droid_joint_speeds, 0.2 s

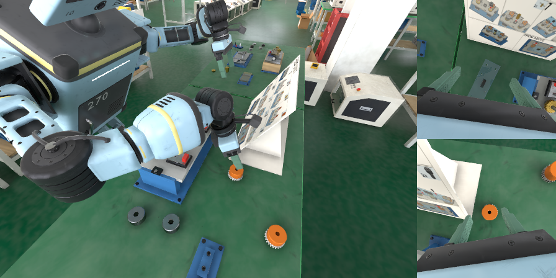R joints 119 21 -86 84 -106 75 41, 636 -54 95, 35 16 -92, 40 -92 0, 66. L joints 107 63 -51 121 -97 106 53, 481 320 197, 31 0 -95, 1 -100 0, 110. Torso joints 348. Base. Camera 683 -446 533, -25 68 -69, 93 36 2

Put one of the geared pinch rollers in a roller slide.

[-0.02, -0.01, -0.01, -0.02, -0.02, -0.02, 0.00, 0.40, 0.00, 0.00, 0.00, 0.00, 0.00, 0.00, 0.00, 0.00, 0.000, 0.000, 0.000, 0.00]
